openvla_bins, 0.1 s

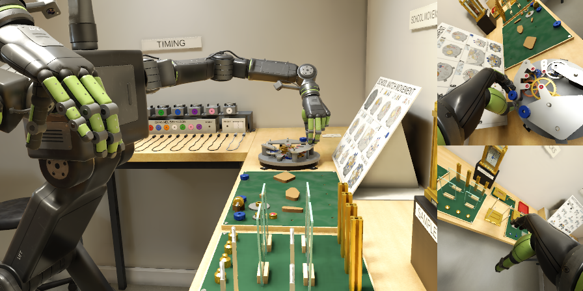R -173 -4 482, 5 98 22, 93 3 -36, 96, tips 15 -12 123, 21 106 124, 4 106 125, -13 107 122, -28 104 102. L 300 -22 1323, 4 97 22, -9 -21 97, 24, tips 15 -26 125, 24 -65 126, 7 -65 125, -10 -43 56, -22 -42 51. Base. Camera 344, -5 -98 -21

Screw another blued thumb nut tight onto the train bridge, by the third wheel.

128 128 128 128 128 128 255 128 128 128 128 128 128 128 128 128 128 128 128 128 128 128 128 128 128 126 96 121 69 128 127 128 128 128 128 128 129 128 128 129 129 128 128 128 128 128 128
